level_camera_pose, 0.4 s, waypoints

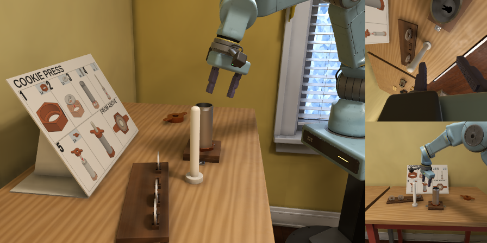R 73 179 766, -28 95 -9, 84 29 46, 56. Base. Camera 1256, 0 33 95, 100 0 0
R518545442472595491584529546056 B500500500

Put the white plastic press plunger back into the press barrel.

R525550431461591487524523594056
